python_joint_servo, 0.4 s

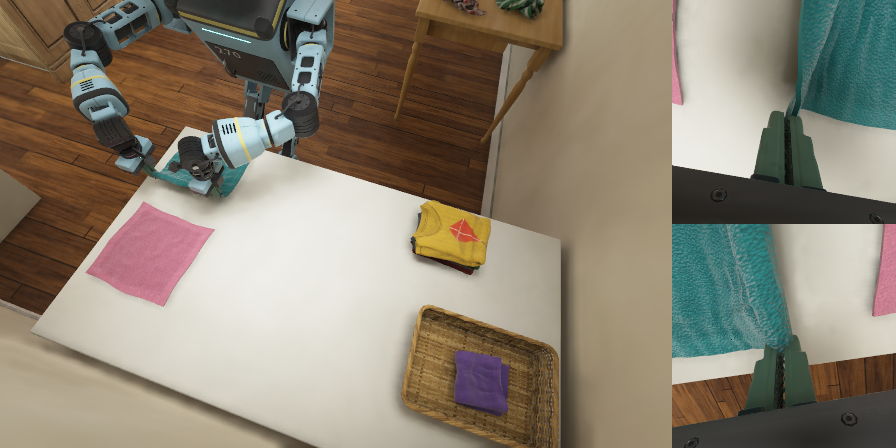R joints 120 17 -104 68 101 -82 -42, 592 -109 67, -8 0 -100, 100 3 -8, 4. L joints 116 22 -95 74 93 -86 -38, 583 127 69, -7 -1 -100, -100 -2 7, 3. Torso joints 393. Base. Camera 1007 645 969, -45 -12 -88, -34 94 5
right.servo_j([2.099, 0.301, -1.809, 1.193, 1.759, -1.429, -0.733])
right.gripper.move(0.004)
left.servo_j([2.020, 0.388, -1.656, 1.290, 1.626, -1.502, -0.655])
left.gripper.move(0.003)
torso.move(0.393)
base.move(0.000, 0.000, 0.000)

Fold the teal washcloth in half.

right.servo_j([2.173, 0.371, -1.826, 1.386, 1.750, -1.407, -0.616])
right.gripper.move(0.000)
left.servo_j([2.060, 0.462, -1.642, 1.475, 1.610, -1.508, -0.542])
left.gripper.move(0.000)
